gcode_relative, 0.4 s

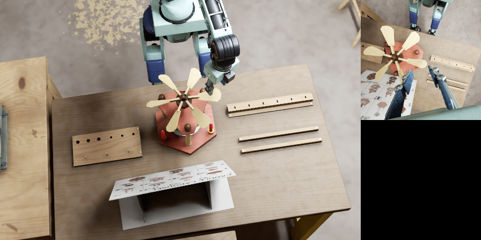R 501 81 322, -13 -4 -99, -50 87 2, 50. Base. Camera 1286 -96 1747, -43 2 -90, 14 99 -4

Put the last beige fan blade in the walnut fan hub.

M2
